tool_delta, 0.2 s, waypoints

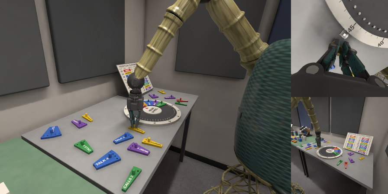R -39 393 688, 0 100 -1, 100 0 -10, 11. Camera 417, 2 33 94, 100 -5 0

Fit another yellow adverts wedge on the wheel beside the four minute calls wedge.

R500500494500500500489
